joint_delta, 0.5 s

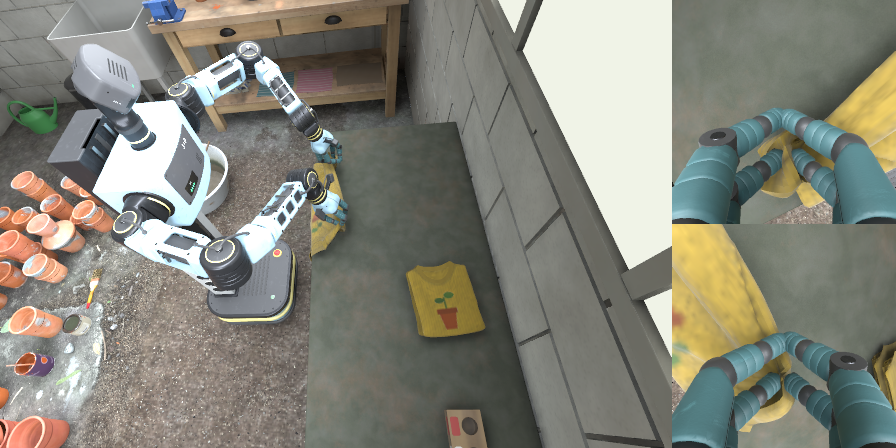R joints 97 28 -105 97 72 -70 91, 550 -77 913, 38 0 -92, 88 -29 37, 0, tips 18 -4 131, 19 5 133, -19 7 130, -19 -9 130. L joints 89 54 -102 111 64 -66 118, 525 205 878, 39 -1 -92, -55 -81 -22, 0, tips 19 3 130, 19 -5 132, -19 -6 130, -19 12 131. Torso joints 669. Base. Camera 637 -617 1805, -10 50 -86, 99 1 -11

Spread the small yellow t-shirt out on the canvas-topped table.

R474477484447435544502500t500529479i500457462m500463470r500539469 L487474487452443549514500t500473480i500542463m500537469r500460471
